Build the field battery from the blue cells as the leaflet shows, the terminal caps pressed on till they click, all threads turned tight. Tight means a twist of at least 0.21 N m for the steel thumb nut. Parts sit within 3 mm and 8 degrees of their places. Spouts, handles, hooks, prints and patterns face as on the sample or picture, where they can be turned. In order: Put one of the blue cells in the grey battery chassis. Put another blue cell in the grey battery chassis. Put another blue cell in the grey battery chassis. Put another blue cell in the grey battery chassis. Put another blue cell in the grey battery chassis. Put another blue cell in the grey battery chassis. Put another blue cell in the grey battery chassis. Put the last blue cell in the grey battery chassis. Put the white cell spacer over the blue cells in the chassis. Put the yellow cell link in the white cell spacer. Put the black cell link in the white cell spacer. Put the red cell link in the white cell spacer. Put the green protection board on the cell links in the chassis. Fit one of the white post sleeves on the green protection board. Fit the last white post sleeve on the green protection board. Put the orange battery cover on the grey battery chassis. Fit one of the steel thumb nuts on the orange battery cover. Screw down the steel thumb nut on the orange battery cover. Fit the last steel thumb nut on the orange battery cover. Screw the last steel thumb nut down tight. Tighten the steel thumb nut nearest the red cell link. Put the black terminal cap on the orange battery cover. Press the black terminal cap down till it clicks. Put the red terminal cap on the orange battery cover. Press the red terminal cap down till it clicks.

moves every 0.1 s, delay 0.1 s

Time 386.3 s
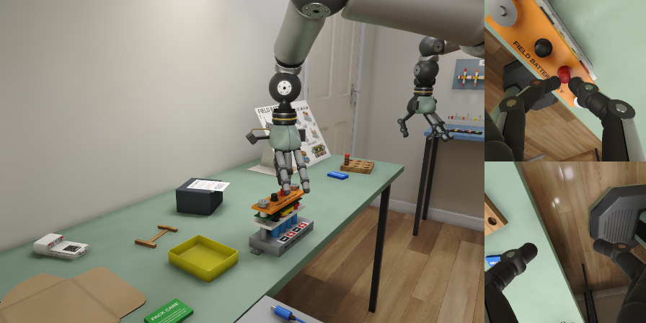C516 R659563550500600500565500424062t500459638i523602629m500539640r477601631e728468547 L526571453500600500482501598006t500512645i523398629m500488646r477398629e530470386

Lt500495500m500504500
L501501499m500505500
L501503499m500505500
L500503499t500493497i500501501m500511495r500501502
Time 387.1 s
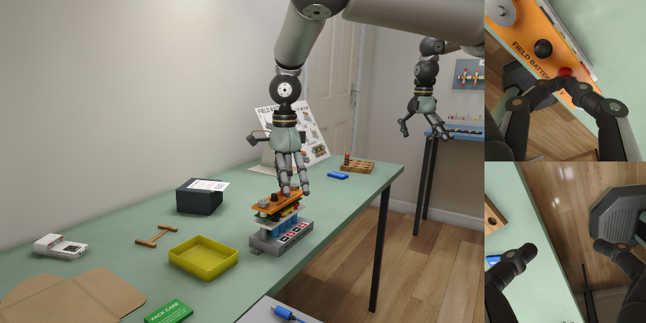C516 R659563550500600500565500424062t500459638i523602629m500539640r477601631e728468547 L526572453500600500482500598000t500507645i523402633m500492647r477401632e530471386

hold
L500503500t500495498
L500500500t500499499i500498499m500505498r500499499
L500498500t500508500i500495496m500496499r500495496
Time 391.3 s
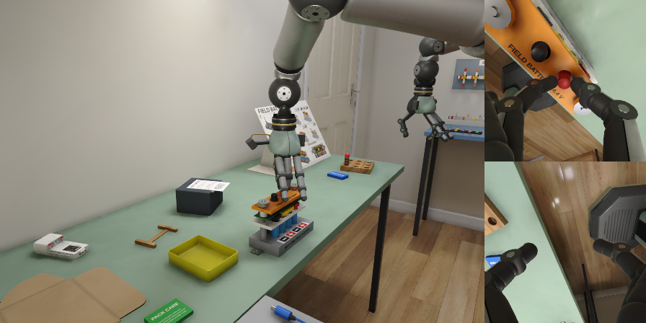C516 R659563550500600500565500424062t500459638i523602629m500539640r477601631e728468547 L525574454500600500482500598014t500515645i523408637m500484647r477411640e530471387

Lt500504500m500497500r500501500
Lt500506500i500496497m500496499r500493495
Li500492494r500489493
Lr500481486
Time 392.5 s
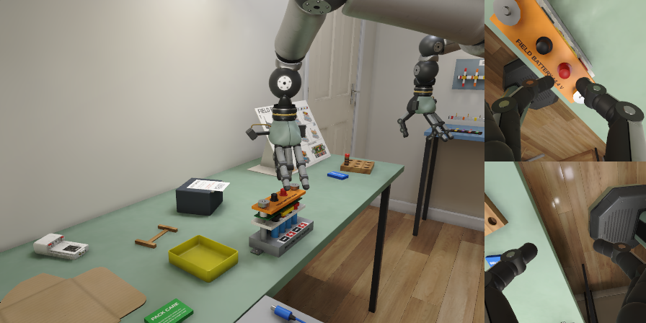C516 R659563550500600500565500424062t500459638i523602629m500539640r477601631e728468547 L526566453500600500482500598024t500521645i523398630m500480647r477401632e531469385

L500465499
L500470499r500497498
L501479500
L501489500r500496496e502492503
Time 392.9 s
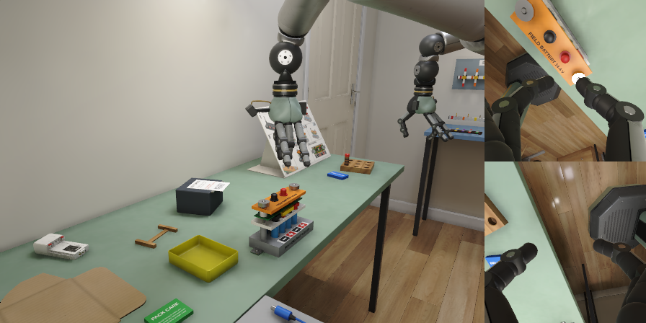C516 R659563550500600500565500424062t500459638i523602629m500539640r477601631e728468547 L525553453500600500482500598024t500521645i523397629m500480647r477401632e532464383

hold
hold
hold
hold
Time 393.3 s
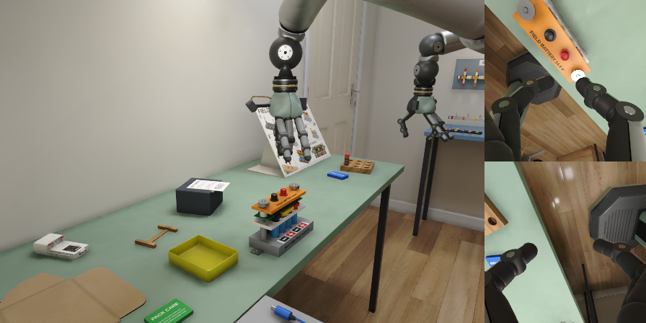C516 R659563550500600500565500424062t500459638i523602629m500539640r477601631e728468547 L526551454500600500482500598024t500521645i523397629m500480647r477398629e533462383

hold
hold
hold
hold
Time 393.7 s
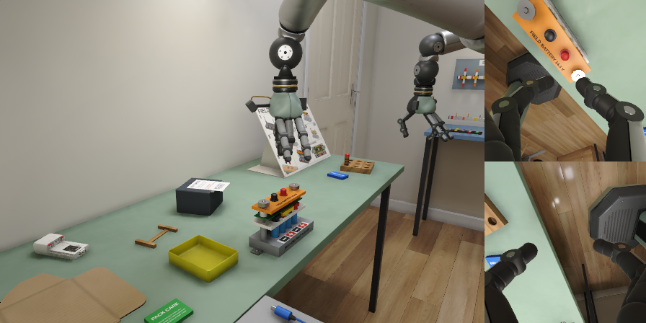C516 R659563550500600500565500424062t500459638i523602629m500539640r477601631e728468547 L526551454500600500482501598024t500521645i523397629m500480647r477398629e533462383

hold
hold
hold
hold
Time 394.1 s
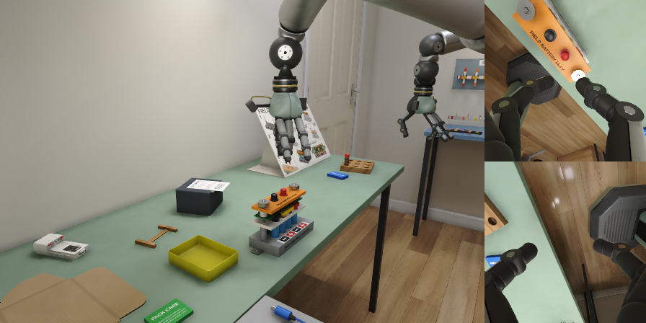C516 R659563550500600500565500424062t500459638i523602629m500539640r477601631e728468547 L526551454500600500482501598024t500521645i523397629m500480647r477398629e533462383

done
